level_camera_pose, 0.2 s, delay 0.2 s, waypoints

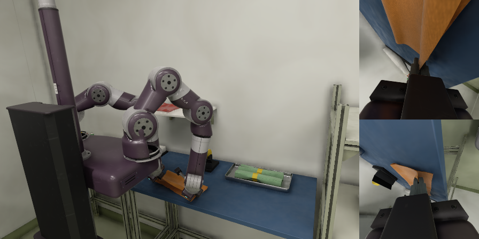R 15 627 967, -4 69 72, -61 55 -57, 2. L -167 627 1139, -10 67 74, -60 55 -58, 6. Base. Camera 1480, -2 27 96, 100 6 0
R504657492496569572439555443002 L458657535490567574440555442006 B500500500

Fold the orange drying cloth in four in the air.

R504657492496569572439555443000 L458656535490567574440555442000
